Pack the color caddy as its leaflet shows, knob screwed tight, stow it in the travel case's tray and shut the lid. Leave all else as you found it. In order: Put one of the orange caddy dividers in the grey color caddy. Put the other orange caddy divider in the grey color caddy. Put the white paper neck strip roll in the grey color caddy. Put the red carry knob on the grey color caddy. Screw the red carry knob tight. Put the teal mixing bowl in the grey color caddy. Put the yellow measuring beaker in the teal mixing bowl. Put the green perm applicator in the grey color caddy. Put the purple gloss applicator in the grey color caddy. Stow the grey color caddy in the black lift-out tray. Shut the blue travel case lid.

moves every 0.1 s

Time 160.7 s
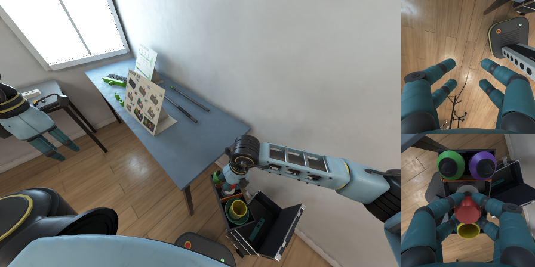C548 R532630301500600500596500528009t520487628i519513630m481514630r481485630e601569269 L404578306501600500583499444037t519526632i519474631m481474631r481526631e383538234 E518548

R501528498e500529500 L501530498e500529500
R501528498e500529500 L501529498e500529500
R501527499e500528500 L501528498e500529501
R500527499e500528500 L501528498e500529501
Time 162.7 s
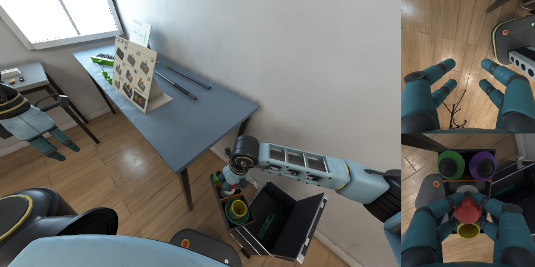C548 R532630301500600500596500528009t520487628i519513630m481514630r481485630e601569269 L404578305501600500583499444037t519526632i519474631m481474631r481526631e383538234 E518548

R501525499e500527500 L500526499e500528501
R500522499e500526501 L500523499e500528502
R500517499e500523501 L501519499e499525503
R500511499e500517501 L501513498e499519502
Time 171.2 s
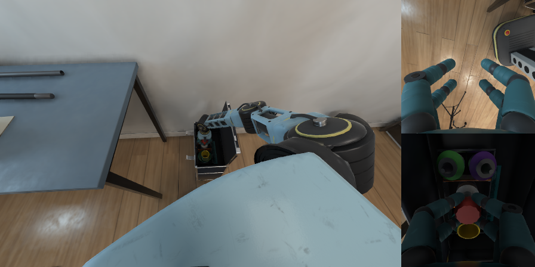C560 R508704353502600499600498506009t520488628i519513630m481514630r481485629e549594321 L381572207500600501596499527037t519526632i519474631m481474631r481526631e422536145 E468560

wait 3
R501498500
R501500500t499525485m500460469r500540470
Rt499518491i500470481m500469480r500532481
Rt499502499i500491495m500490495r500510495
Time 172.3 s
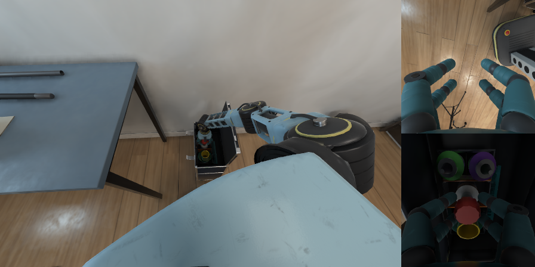C560 R508704353502600499600498506032t519475631i519524631m481524631r481477631e549594321 L381572207500600501596499527037t519526632i519474631m481474631r481526631e422536145 E468560

Rt499499500i500503500m500503500r500497500
R500498500i500499500m500499500
R500489500500500501500t500502499r500502500
R501476500500500502500
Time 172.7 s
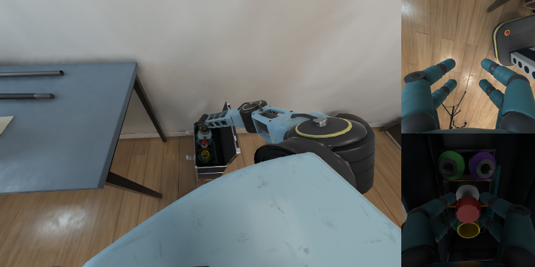C560 R508703353502600499600498506033t518475631i519525631m481525631r481474631e550594321 L381572207500600501596499527037t519526632i519474631m481474631r481526631e422536145 E468560

R501459500
R501444499501500502500
R501433499
R501427499
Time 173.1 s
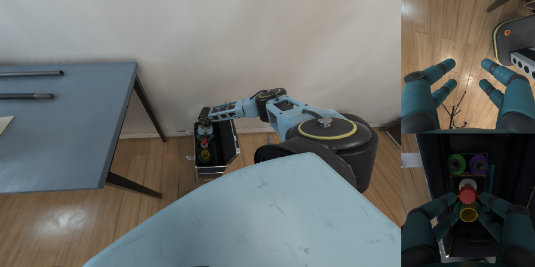C560 R508688353500600501600500506032t519476631i519524631m481524631r481476631e561585326 L381572207500600501596499527037t519526632i519474631m481474631r481526631e422536145 E468560

R501425500
R500424500
R500423500
R500423500
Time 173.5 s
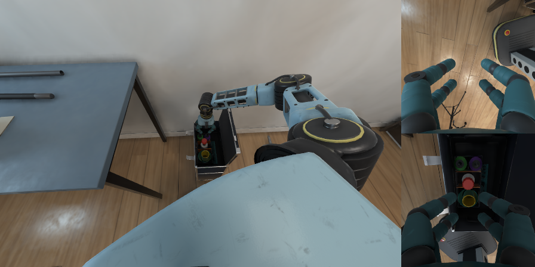C560 R508662353499600501600500506032t519476631i519524631m481524631r481476631e572574329 L381572207500600501596499527037t519526632i519474631m481474631r481526631e422536145 E468560

R501423499
R501423499
R501423499
R504424499498499500500t500496500i500504500m500504500r500496500
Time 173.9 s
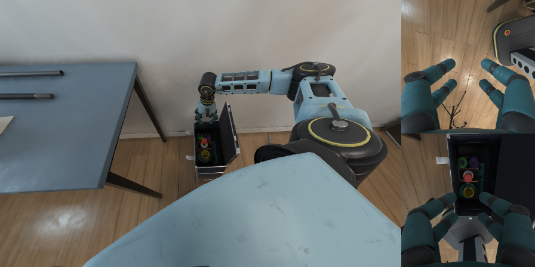C560 R508638353499600501600501506032t519476631i519524631m481524631r481476631e579565329 L381572207500600501596499527037t519526632i519474631m481474631r481526631e421536145 E468560

R514427499498499504500
R528434499498499508500
R547449498498500514500
R562465497498500518500
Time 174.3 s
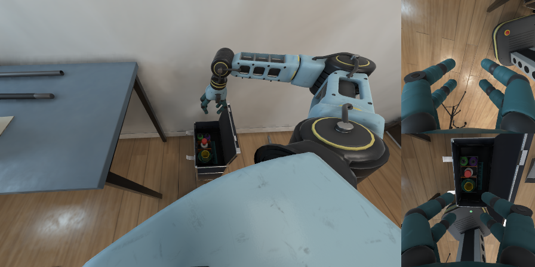C560 R518618353490599500599510506039t519472631i519528631m481527631r481472631e590556324 L381572207500600501596499527037t519526632i519474631m481474631r481526631e422536145 E468560

R572481496498500522500
R576491496498500524500
R578496497498500524500e547472425
R579499497499500525500e533479432
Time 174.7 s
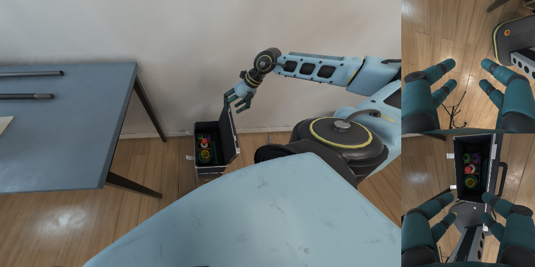C560 R540615351465594497594535506040t519472631i519528631m481528631r481472631e609546302 L381572207500600501596499527037t519526632i519474631m481474631r481526631e421536145 E468560

R576506498499501525500e523490443
R571516497499501525500
R558531498499501523500
R543545498500500520500
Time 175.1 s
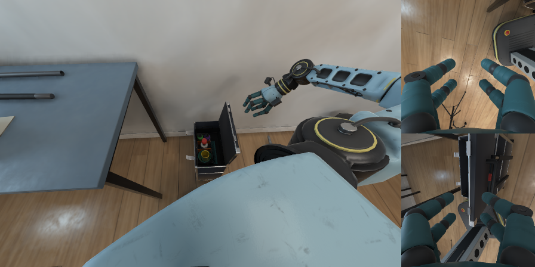C560 R559619351444583496583556505040t519472631i519528631m481528631r481472631e615544287 L381572207500600501596499527037t519526632i519474631m481474631r481526631e421536145 E468560

R525555499500500516500
R511560500500500512500
R501562499500500509500
R497562499500500508500
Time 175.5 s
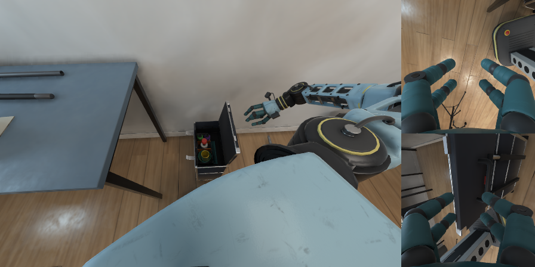C560 R564639350430571495571570504040t519472631i519528631m481528631r481472631e613550294 L381572207500600501596500527037t519526632i519474631m481474631r481526631e421536145 E468560

R496561499500500507500
R496559500501500506500
R496552501501501505500e467524542
R497542500501501504500e472525532
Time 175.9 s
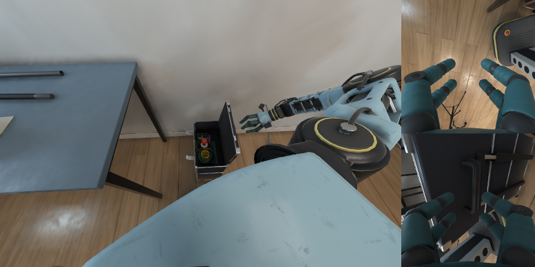C560 R563657351425565495565576504040t519472631i519528631m481528631r481472631e604556310 L381572207500600501596500527037t519526632i519474631m481474631r481526631e421536145 E468560

R497527499e484520515
R497514498
hold
hold
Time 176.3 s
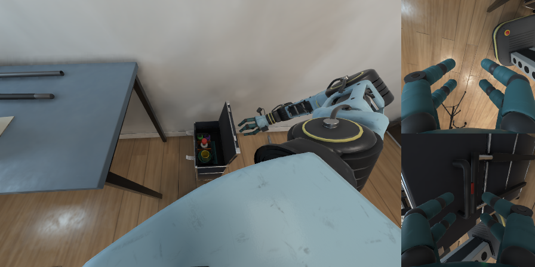C560 R562662350423564495564577504040t519472631i519528631m481528631r481472631e600561314 L381572207500600501596500527037t519526632i519474631m481474631r481526631e421536145 E468560

hold
hold
R494505499t500504500i500495500m500495500r500505500
R487510499
R481514498t500504500i500495500r500505500
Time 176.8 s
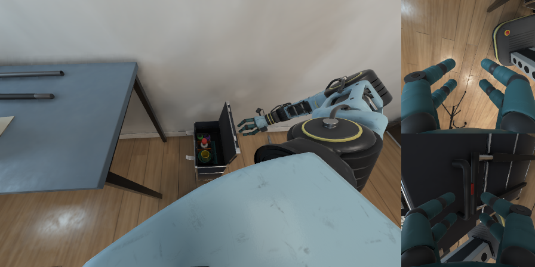C560 R561663350423564496564577504034t519474631i519525631m481525631r481475631e599562314 L381572207500600501596500527037t519526632i519474631m481474631r481526631e421536145 E468560

R479516498t500504500i500495500m500496500r500505500
R480516498t500504500m500497500
R481515498t500502500i500496499m500497500r500504499
R482515498t500505499i500491498m500491498r500509498
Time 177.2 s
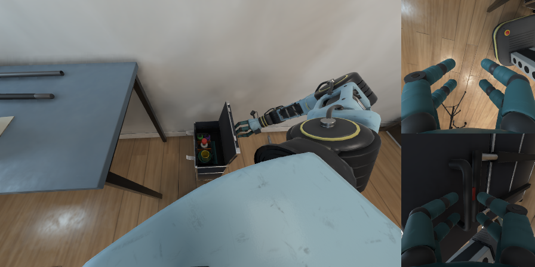C560 R555668350423564495564577504026t519478631i519521631m481521631r481479631e596565317 L381572207500600501596500527037t519526632i519474631m481474631r481526631e421536145 E468560

R484513499t500501500i500497499m500498500r500503499
R489509499t500505499i500493498m500493498r500507498
Rt500499501i500504501m500503501r500496501
hold
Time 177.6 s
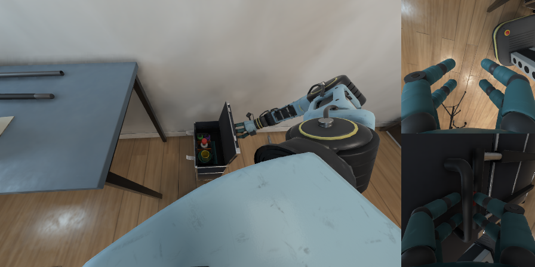C560 R550672349423564495564577504017t519482630i519515630m481516630r481485630e594568318 L381572207500600501596500527037t519526632i519474631m481474631r481526631e421536145 E468560

Rt500503501i500498502m500498502r500502502
Ri500497501m500497501r500503501
Rt500505500m500496500
Rt500503500i500498500r500502500
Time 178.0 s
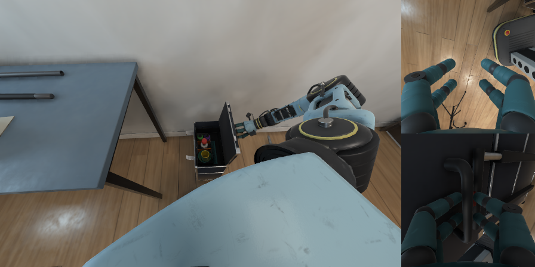C560 R550672349423564496564577504013t519485631i519515631m481515631r481485631e594568318 L381572207500600501596500527037t519526632i519474631m481474631r481526631e421536145 E468560

Rt500504499i500494498m500494498r500506498
Rt500503500i500497500m500497500r500503500
Rt500503498i500494498m500495498r500506498
Rt500499500i500501500m500501500r500499500
R499499500500500499500t500503499i500495498m500496498r500505498
